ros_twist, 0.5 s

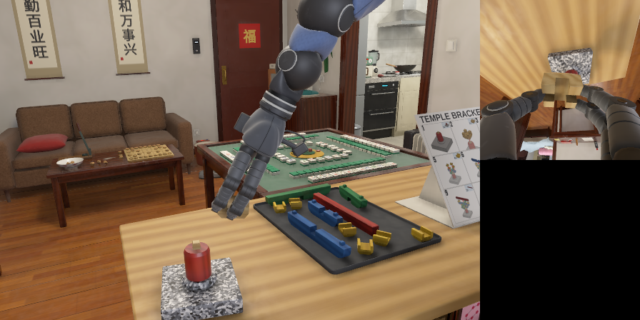R 590 446 182, 16 46 -87, -95 33 0, 52, tips 0 -37 176, 15 37 178, -15 37 177. Base. Camera -14 601 430, 92 -28 -27, -30 -95 -4

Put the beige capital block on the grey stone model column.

twist: {linear: {x: -0.024, y: 0.132, z: -0.010}, angular: {x: -0.03, y: 0.04, z: 0.42}}
gripper: {position: 0.038}
thumb: {thumb_x: 0.000, thumb_y: 0.000, thumb_z: 0.000}
index: {index_x: 0.000, index_y: 0.000, index_z: 0.000}
middle: {middle_x: 0.000, middle_y: 0.000, middle_z: 0.000}
cmd_vel: {linear: {x: 0.000, y: 0.000}, angular: {z: 0.000}}
